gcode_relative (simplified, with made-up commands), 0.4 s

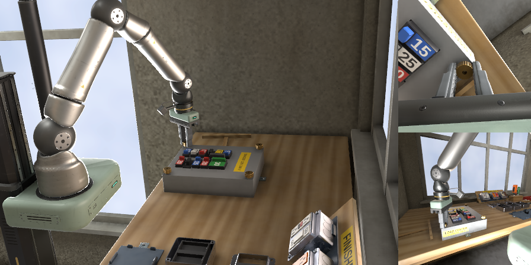R 299 398 77, 0 0 -100, -83 56 1, 23. Camera 779 -1079 703, -26 90 -36, 97 25 -7

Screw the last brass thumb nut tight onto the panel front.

G91 G1 X0.5 Y0.0 Z-0.3 A0.0 B0.0 C-49.0 S0.1
